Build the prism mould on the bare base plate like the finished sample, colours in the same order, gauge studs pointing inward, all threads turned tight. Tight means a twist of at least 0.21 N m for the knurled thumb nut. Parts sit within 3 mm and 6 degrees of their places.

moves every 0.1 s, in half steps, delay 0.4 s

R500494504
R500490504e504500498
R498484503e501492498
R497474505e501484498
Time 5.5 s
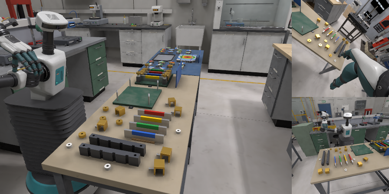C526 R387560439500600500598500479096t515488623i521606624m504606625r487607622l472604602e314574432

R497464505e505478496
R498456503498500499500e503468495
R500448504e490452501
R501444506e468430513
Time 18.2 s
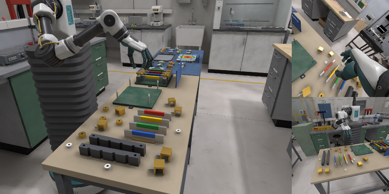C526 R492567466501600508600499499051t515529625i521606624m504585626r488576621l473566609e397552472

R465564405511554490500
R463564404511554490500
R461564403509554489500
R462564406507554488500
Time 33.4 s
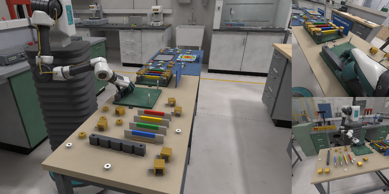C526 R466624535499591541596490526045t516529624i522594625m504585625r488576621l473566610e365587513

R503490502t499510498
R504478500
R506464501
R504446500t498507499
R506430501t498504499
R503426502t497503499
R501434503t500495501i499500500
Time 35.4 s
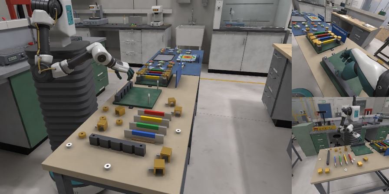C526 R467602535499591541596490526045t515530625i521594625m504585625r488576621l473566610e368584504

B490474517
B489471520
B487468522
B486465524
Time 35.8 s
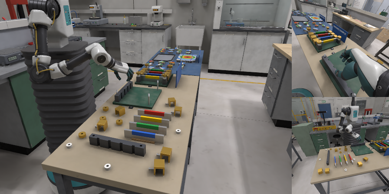C526 R465602532497591541595490529045t515530625i521594625m504585625r488576621l473566610e368584498

B486463525
B485460527
B484458528
B484457529
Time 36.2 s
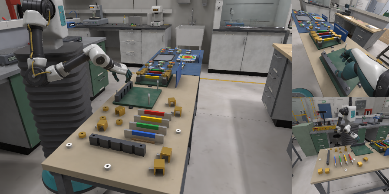C526 R464602526495591541593490535045t515530625i521594625m504585625r488576621l473566610e368584486

B483456530
B483455531
B483455531
B483454532
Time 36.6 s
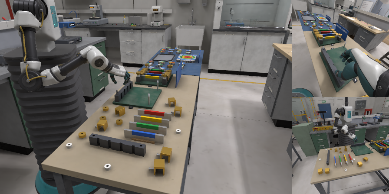C526 R461602517492591540590490542045t515530625i521594625m504585625r488576621l473566610e369584470

B482454532
B483455530
B483455530
B483457529
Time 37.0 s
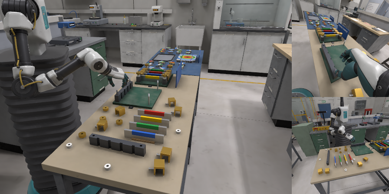C526 R460602506489591539586490549045t515530625i521594625m504585625r488576621l473566610e372584453

B484458529
B485460527
B485462526
B486465524
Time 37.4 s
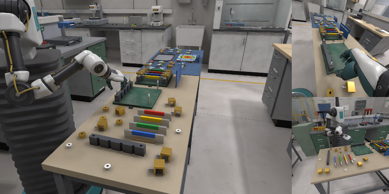C526 R459602496485591538582490557045t515530625i521594625m504585625r488576621l473566610e376584435

B487467522
B489470520
B490474518
B491477516
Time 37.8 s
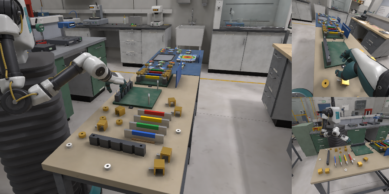C526 R459602487482591537577490563045t515530625i521594625m504585625r488576621l473566610e382584419

B492481513
B494485511
B495488508
B497492505
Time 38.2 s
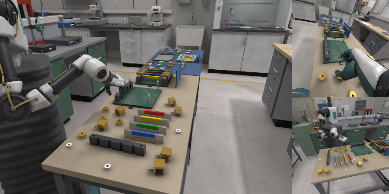C526 R460602480480591536573489568045t515530625i521594625m504585625r488576621l473566610e387584408

B498496503
hold
hold
hold
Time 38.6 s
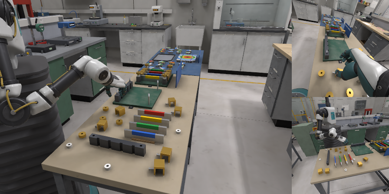C526 R461602476479591535570490570045t515530625i521594625m504585625r488576621l473566610e390584402

hold
hold
R501500494500496500500
R503500483500492500500
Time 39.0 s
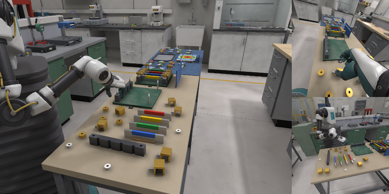C526 R461602476479591535570490571045t515530625i521594625m504585625r488576621l473566610e390584401

R505504465500486500500
R508508449500478500500
R512510432499470502500
R514512421499466502500
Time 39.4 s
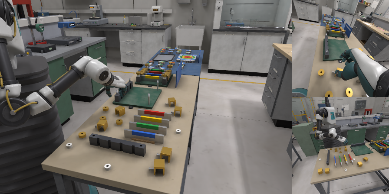C526 R461602475478591535569490571045t515530625i521594625m504585625r488576621l473566610e391584399

R515512415499464502500
R516512413500464500500
R516512406499462502500
R516514402499458502500
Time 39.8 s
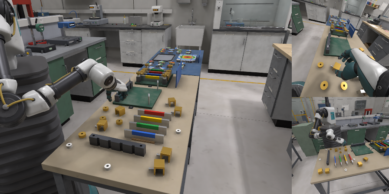C526 R462604465473591531558490581045t515530625i521594625m504585625r488576621l473566610e399572382

R518514396499454502500
R518516391500452500500
R518518391499452502500
R515520396499454502500
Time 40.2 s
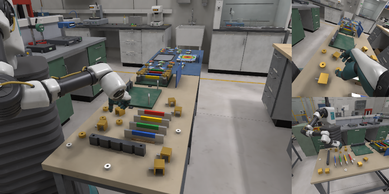C526 R465607446466591522536491593045t515529625i521594625m504585625r488576621l473566610e409554369

R511522415499460502500
R507522436497470501500
R502520463497482501500
R498514485497490501500
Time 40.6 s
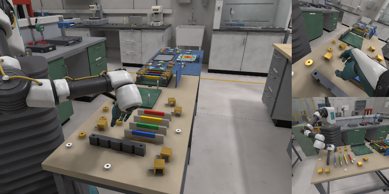C526 R469611423460591510504491599045t515529625i521594625m504584625r488576621l473566610e416552372

R497506498
hold
R499498502
hold
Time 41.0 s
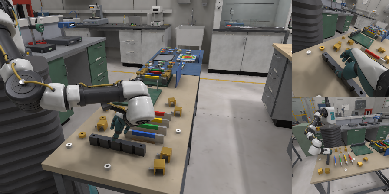C526 R471616408459591501484491598045t515529625i521594625m504584625r488576621l473566610e421556380

hold
R497502501
R497510501
R496522502
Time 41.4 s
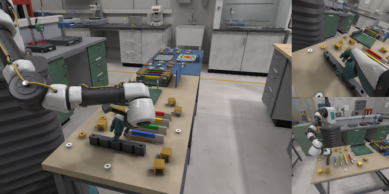C526 R471617408458591500482492598045t515529625i521594625m504584625r488576621l473566610e422557381

R498532503
R498536503
R498532503
R496522502
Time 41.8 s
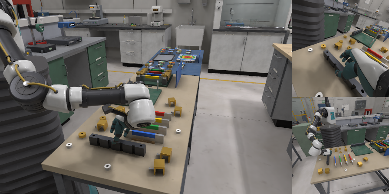C526 R471618407458591500482492598045t515529625i521594625m504584625r488576621l473566610e422558382

R498512503
hold
R497498501
hold
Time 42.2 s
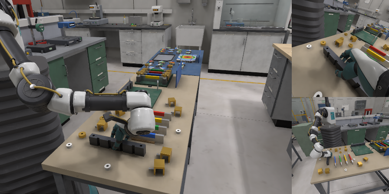C526 R471626408458591500482492598045t515529625i521594625m504584625r488576621l473566610e423561387

hold
hold
hold
hold
R497494501
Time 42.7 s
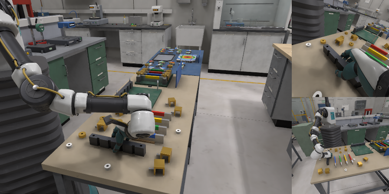C526 R471628408458591500482492598045t515529625i521594625m504584625r488576621l473566610e424562389

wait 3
Rt502520496i500487500m500489500r499491501l502486497
R496496502t505530490i501485501m499493503r499485496
Rt505528490i502484500m500485496r500485496l503487496
Rt505526486i503483499m500485495r501485495l505488495
Rt503531482i504483499m501485495r502486494
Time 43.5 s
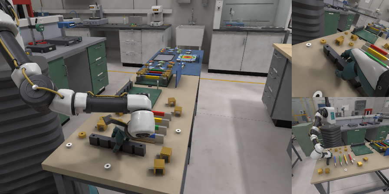C526 R471627407458591500482492598045t515529625i521594625m504584625r488576621l473566610e424562389

Ri503483498m501485494r502486494l505489494
Rt498533481i503483498m501485494r502486493l505489494
Rt496534480m501486494r502487493l505489494
Rt494535480m502486494r502487493l505490493
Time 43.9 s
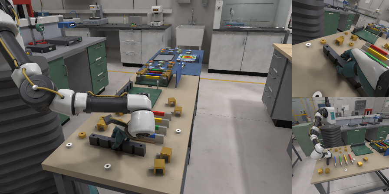C526 R471627408458591500481492598020t520543623i523583626m503573624r486563619l474553607e424562389

hold
hold
hold
hold
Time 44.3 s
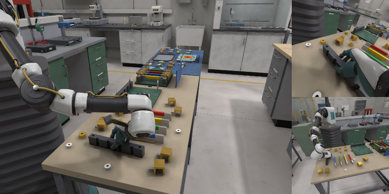C526 R471628408458591500481492598019t523541624i527581626m503568623r487557617l477547605e424562389

hold
R496492500
R497490501
R497488501
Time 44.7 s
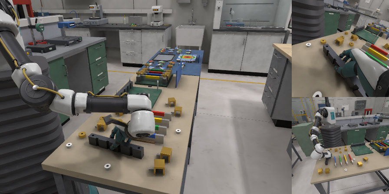C526 R471628408458591500481492598019t524540624i527581626m505568623r488555616l475543602e424562389

R497484501
R497482501
R499480502
R499478502
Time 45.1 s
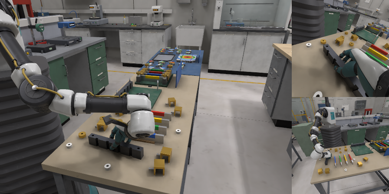C526 R471627408458591500482492598020t525540624i527581626m505568623r488555616l475542602e423562388

R499476502
R499470502
R498462503
R501442503
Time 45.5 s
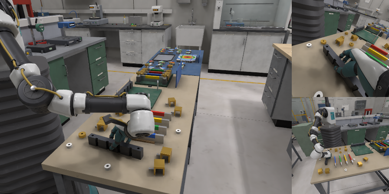C526 R471627407458591500482492598020t524539624i527580626m505567622r488554616l475542602e423562387

R500430500
R500420500
R497420501
R499422502
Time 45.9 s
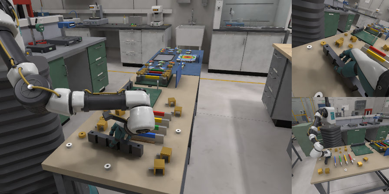C526 R471623408458591500482492598020t524539624i527580626m505567622r488554616l475542602e422560385

R499432502
R498446503
R497462501
R497476501
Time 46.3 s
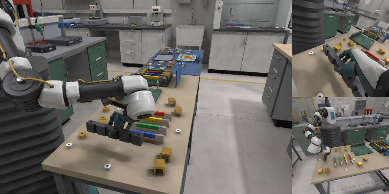C526 R471609407458591499481492598020t524539625i527580626m505567622r488554616l475542601e421554377

hold
hold
hold
B501504500
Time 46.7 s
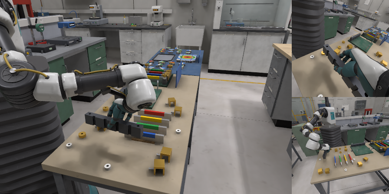C526 R471602407458591500481492598020t524539625i527580626m505567622r488554616l475542601e421548372

B503516500
B507532499
B510545499
B512550499
B511548499
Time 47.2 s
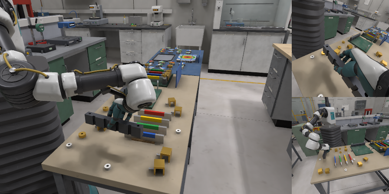C526 R471602407458591500482492598020t524539625i527580626m505567622r488554616l475542601e421547373

B508539499
B505522500
hold
hold
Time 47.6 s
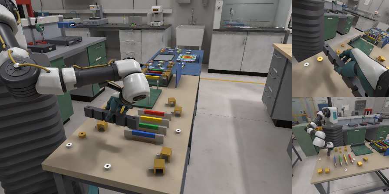C526 R466601424458591500482492598020t524539625i527580626m505566622r488554616l475542601e416547387

hold
hold
hold
hold
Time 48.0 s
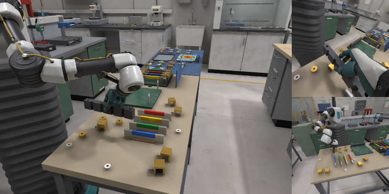C526 R462601436458591499482492598020t524539625i527580626m505567622r488554616l475542601e413547399

hold
hold
hold
hold
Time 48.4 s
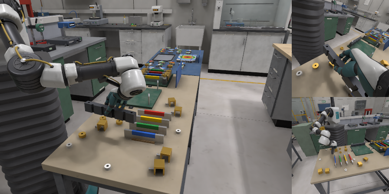C526 R463602433458591500482492598020t524538625i527580626m505566622r488554616l475542601e413547398

R503486511500506500500
R508486529500512500500
R522486551501522498500
R535486569501532498500
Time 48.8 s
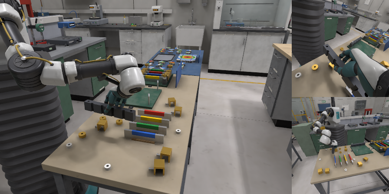C526 R463602434458591500482492598020t524538625i527580626m505566622r488554616l475542601e413547399

R547486588501542498500
R551486600501548498500
R554486606500550496500
R555486609500552496500
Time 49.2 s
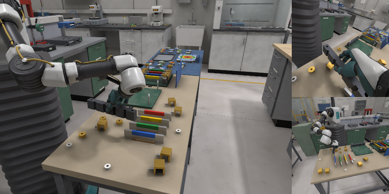C526 R465602438458591503490492599020t524538625i527580626m505566622r488554616l475542601e413549400

R555486609502554497500
R556486610502554497500
R555484609502552497500
R553484608500552496500
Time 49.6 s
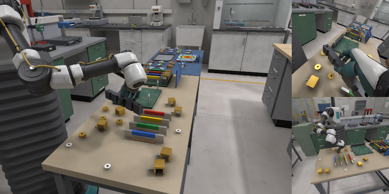C526 R476602458462591516521492597020t524538625i527580626m505566622r488554616l475542601e414555406

R551484604500550496500
R550482602500548496500
R549482599500546496500
R548482598500546496500
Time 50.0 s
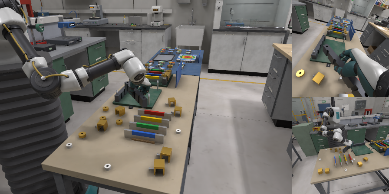C526 R488602480471591528555491583020t524538625i527580626m505566622r488554616l475542601e414566420

R544486593499544497500
R540486584500540496500
R533492568500532496500
R525494551500524496500
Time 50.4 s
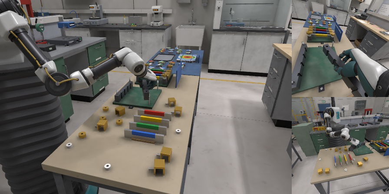C526 R499602500483592536579491561020t524538625i527580626m505566622r488554616l475542601e414575442

R513496529498514496500
R506492513500508496500
hold
hold
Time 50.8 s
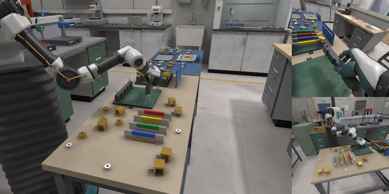C526 R508603517493592539592491537020t524538625i527580626m505566622r488554616l475542601e413576465

R497484501
hold
R497486501498500499500
hold
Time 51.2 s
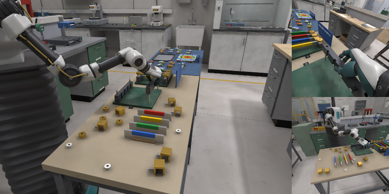C526 R510605521497592539595490530020t524538625i527580626m505566622r488554616l475542601e413576470

hold
R494486501499500497500
R493490503498500496500
R495496504497500498500
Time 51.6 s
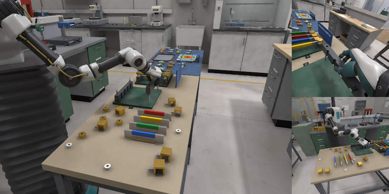C526 R510605521497592539595490530020t524538625i527580626m505566622r488554616l475542601e413576470

R497500501
R497498501
R496494500
R496490500
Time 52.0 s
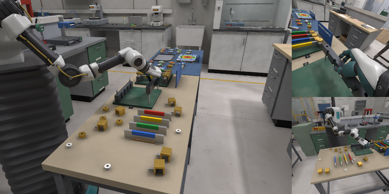C526 R510605522498592538595490530020t524538625i527580626m505566622r488554616l475542601e412576471

hold
hold
hold
hold
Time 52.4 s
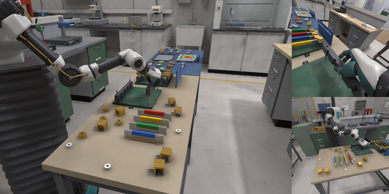C526 R510608522498593537595490531020t524538625i527580626m505566622r488554616l475542601e412576471

hold
R496484500
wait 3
R497498498
R497512498
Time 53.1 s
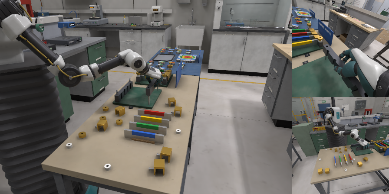C526 R510608522498593537595490531020t524538625i527580626m505566622r488554616l475542601e412576471

R497530498
R497538501
R497544498
R497546498
R497524498
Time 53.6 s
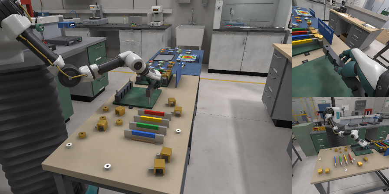C526 R510611522498593537595490531020t524538625i527580626m505566622r488554615l475541601e412576471

R496504500
R496490500
hold
R498488499
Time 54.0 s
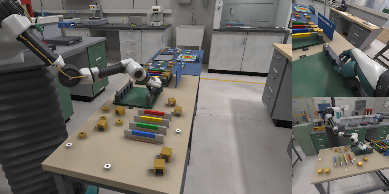C526 R510622522497593537595490531020t524538625i527579626m505566622r488553615l475541601e411576471

hold
hold
Rt491500498i502512500m500509499r500510502l496511506
Rt484490498i500517499r501511502
Rt485491497i498517499m501509500r502511502l496512505
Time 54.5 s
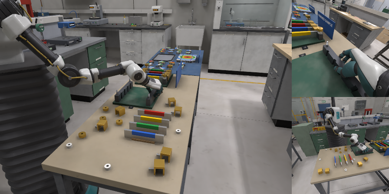C526 R510623522498593538595490531020t524538625i527579626m505565622r488553615l475541601e411576471

R496512495t487490496i499510499m501512501r501511502l496513504
Rt494490497i500499501m500512501r499511501l495510503
Rt502493500i501495501r498511501
Rt510501503i501494501m500503500l499501500
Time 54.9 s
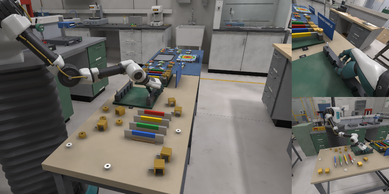C526 R510621522499592538595489530033t518532625i528589626m505571621r488560616l472549606e412576472

Rt510507503i498498500m500500501r499503501l502501500
Rt505508502i496500499m499499502r500500502l503503500
Rt500506500i495501499m499499502r500499502l503503500
Rm499499502r500499502l503503500
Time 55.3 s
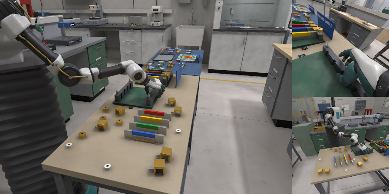C526 R511623522498593538595489530055t508520621i527595626m505585622r488574618l467562610e412576472

Ri498501500l503502500
R497496501t499501500
R497492501i499500500
R497488501
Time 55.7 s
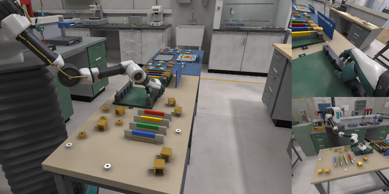C526 R510623522498593537595490531046t517527624i524592626m505585624r487576620l469564610e412576472

R497478501
R497466501
R497450501
R497434501
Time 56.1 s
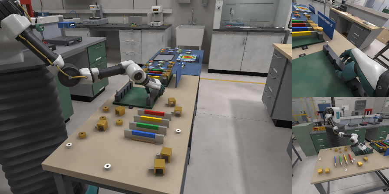C526 R510623522498593537595490531045t515529624i522593626m504584625r487576621l472566610e412576472

R497426501
R497430501
R496444502
R496460502
